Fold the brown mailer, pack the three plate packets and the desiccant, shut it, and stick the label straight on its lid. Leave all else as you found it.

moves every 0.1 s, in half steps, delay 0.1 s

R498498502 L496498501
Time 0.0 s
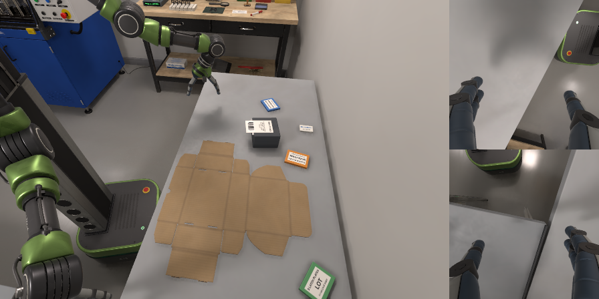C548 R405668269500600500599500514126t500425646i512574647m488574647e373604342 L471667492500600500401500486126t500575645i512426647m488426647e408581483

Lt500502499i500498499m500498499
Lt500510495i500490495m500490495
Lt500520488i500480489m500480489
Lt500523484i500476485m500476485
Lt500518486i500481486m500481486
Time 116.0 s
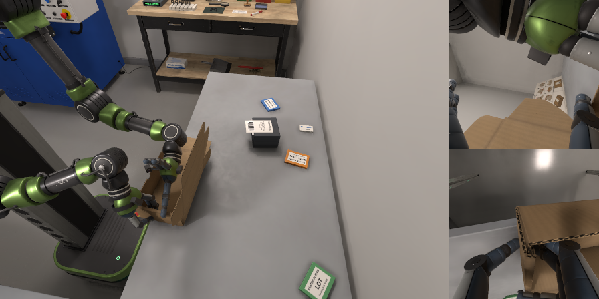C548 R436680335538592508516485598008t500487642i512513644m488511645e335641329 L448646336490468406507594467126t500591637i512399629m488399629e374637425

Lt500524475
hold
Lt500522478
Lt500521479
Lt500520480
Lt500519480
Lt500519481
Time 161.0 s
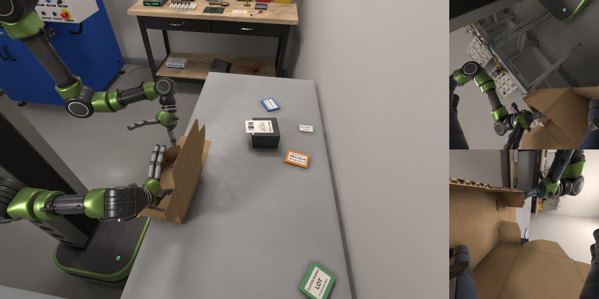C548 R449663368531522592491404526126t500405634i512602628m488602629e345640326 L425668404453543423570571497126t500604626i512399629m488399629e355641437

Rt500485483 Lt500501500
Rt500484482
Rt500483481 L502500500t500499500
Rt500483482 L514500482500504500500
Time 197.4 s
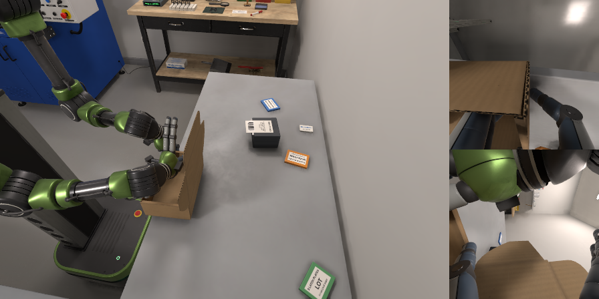C548 R460646390528493596486401498126t500414640i512602628m488602629e357637330 L448682393531593478525514596007t500516645i512491646m488493645e354641432

Rt500465463
hold
Rt500465464 L500498498t500489496i500507497m500506497
L500490498t500480491i500514494m500513494
L500488498t500474487i500518491m500516491
Rt500465464
Lm500515492
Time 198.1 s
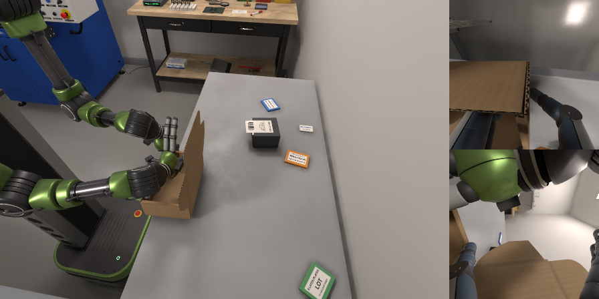C548 R460646390528493596486401497126t500415640i512602628m488602629e357637330 L448682393530593478524514596004t500515645i512493646m488495644e354641432

hold
Rt500464463
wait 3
Rt500464462
hold
R497530496498500500500t500463462
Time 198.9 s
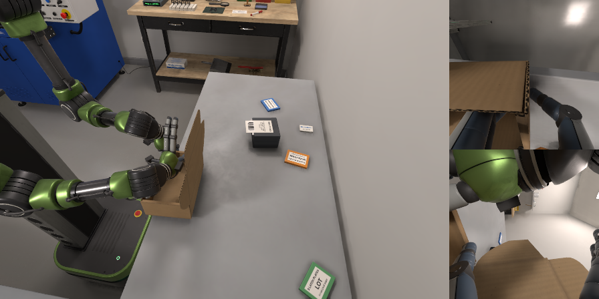C548 R460646390528493596486401497126t500414640i512602628m488602629e357637330 L448682393530593478524515596004t500515645i512493646m488495644e354641432

R497528496500500500500
R495526495504502499500
R495520493508502499500
R495518493512502498500
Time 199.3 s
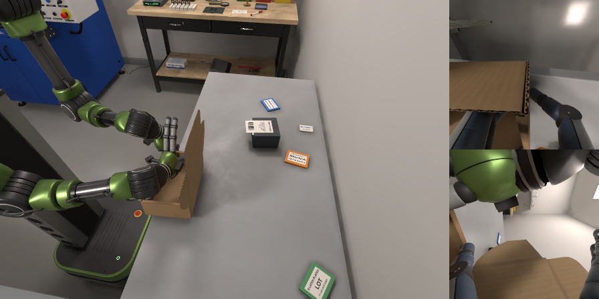C548 R460645390528490595486401494126t500412639i512602628m488602629e357637330 L448682393530593478524515596004t500515645i512493646m488495644e354641432

R493514493512502500500
R493512493514502500500 L500490500
R493512491514502498500
R491512491514500498500
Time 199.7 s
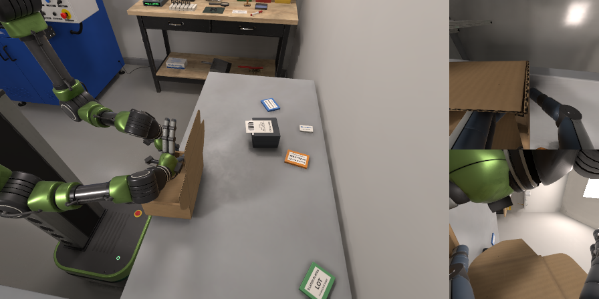C548 R460644389529482594484402486126t500404633i512602628m488602629e355637329 L448682393530593478524515596004t500515645i512492646m488495644e354641432

R491510491514500500500
R491508493512500500500t500476471
R491508493512500500500t500478473
R491510495510500501500t500480475
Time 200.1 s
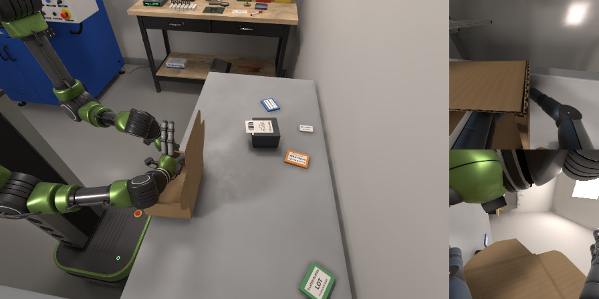C548 R460642388529473592482404477126t500397627i512602628m488602629e354638329 L448682393530593478524515596004t500514645i512492646m488495644e354641432

Rt500482478
R492516499503500504500
Rt500485480
Rt500486481
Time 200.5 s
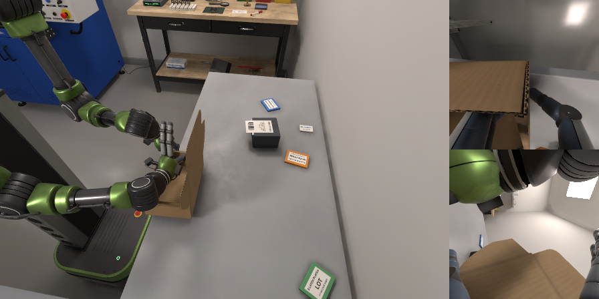C548 R459641388528468590481406473126t500394624i512602628m488602629e354638329 L448682393530593478524515596004t500515645i512492646m488495644e354641432

Rt500487482
Rt500487483
Rt500488484
Rt500489485
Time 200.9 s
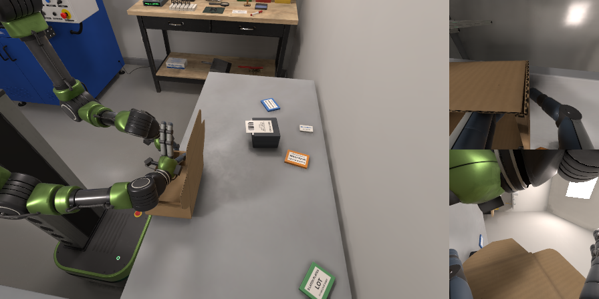C548 R459641388529468590481406473126t500395625i512602628m488602629e354638329 L448682393530593478524515596004t500514645i512492646m488495644e354641432

Rt500490487
R492510501t500491487 Lt500478489i500515492m500512494
R492502501t500491488 Lt500484493i500511495m500508497
R493494505495498505500t500492489 Lt500487495i500508496m500505498
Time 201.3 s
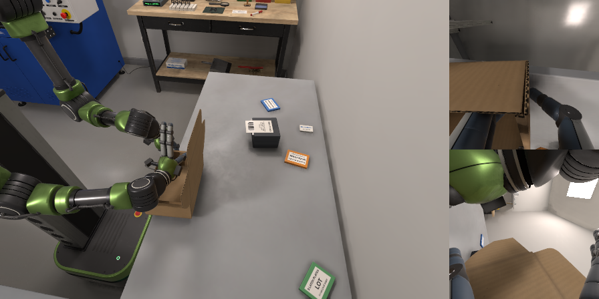C548 R459642387529469591481405474126t500397628i512602628m488602629e354638329 L448681393530593478524515596004t500515645i512492646m488495644e354641432

R495486511487498506500t500494490 Lt500490496i500506497m500504498
R500480516477498507500t500493489 Lt500492497i500505498m500502499
R505482520467498508500t500493490 Lt500494498i500504498m500502499
R507492521465498509500t500497493 Lm500502499
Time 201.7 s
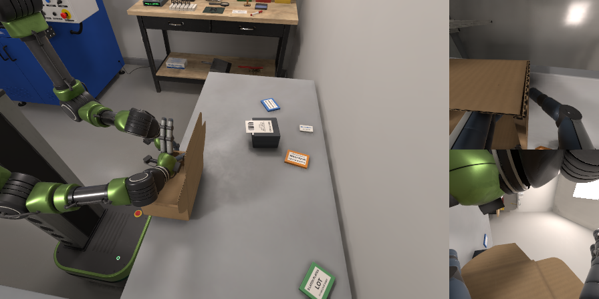C548 R459640389529477593483403481126t500394624i512602628m488602629e354638329 L448681393530593478524515596005t500515645i512492646m488493645e354641432

R506500517469498508500t500496493 Lt500495499i500503499
R506510513478500505500t500491492 Lt500496499
R501516506t500489493 Lm500503499
R498522500494500501500t500491494 L498502500t500497499
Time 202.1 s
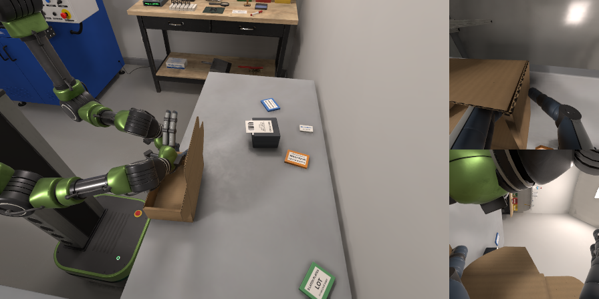C548 R461641392529493596487401497126t500403631i512602628m488602629e357637330 L448681393530593478525515596006t500514645i512490646m488492645e354641432

R497524496 L498504500
R497524494 L498504500t500498499i500504498m500502499
R497522496 L498504500i500503498
R497522496t500499499 L498504500i500503499
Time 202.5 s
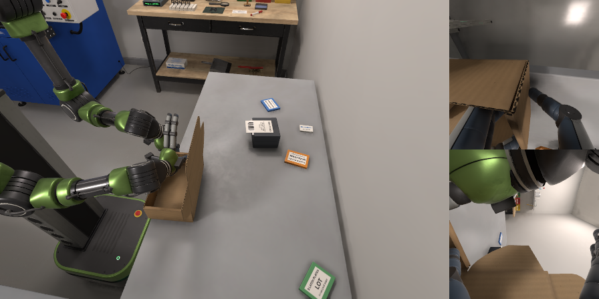C548 R460644391528495596487401499126t500397627i512602628m488602629e356637330 L448681393530593478525515596007t500515645i512490646m488492646e354641432

R497522496 L498504500
R497522494t500501500 L498504500
R495522495t500501501 L498506500t500498500
R495522495
